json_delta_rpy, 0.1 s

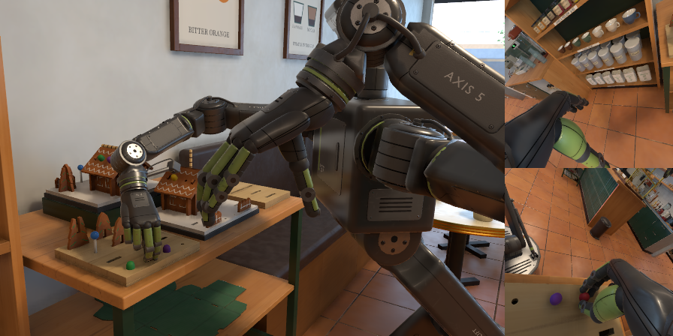R 478 -48 837, -1 0 -100, -33 94 0, 10, tips 15 32 125, 24 56 126, 6 57 125, -9 41 64, -22 39 57. L 306 400 1084, 0 0 -100, -100 0 0, 96, tips 15 12 123, 21 -106 124, 4 -106 125, -13 -107 122, -28 -104 102. Base. Camera 382 860 1236, -14 -97 -22, -99 13 2

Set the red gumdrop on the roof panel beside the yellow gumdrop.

{"right": {"grip": 0.00, "ring": {"ring_x": -0.5, "ring_y": 0.0, "ring_z": -1.3}}}
